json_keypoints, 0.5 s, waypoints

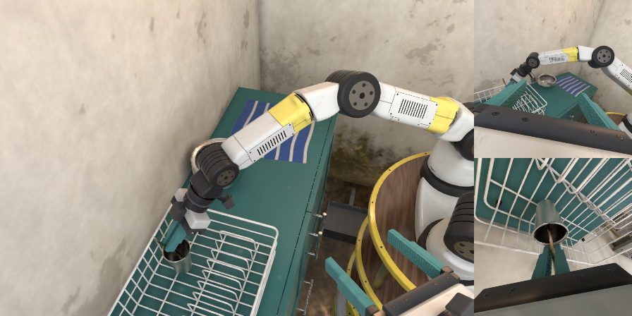R 760 352 154, 42 45 -78, -73 68 0, 9. L 328 390 430, 69 -67 -29, -71 -70 -8, 110. Camera 388 698 963, 28 -61 -74, -94 -34 -7
{"right": {"points": [709.0, 297.1, 247.7, 770.2, 341.8, 153.5, 749.0, 361.5, 153.6]}, "left": {"points": [245.6, 470.2, 465.4, 281.7, 344.8, 425.4, 374.2, 435.6, 435.4]}}

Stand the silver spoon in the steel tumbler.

{"right": {"points": [708.9, 297.6, 246.7, 782.9, 330.1, 152.3, 735.8, 374.0, 152.4]}, "left": {"points": [245.4, 470.1, 465.4, 281.6, 344.7, 425.4, 374.0, 435.5, 435.5]}}
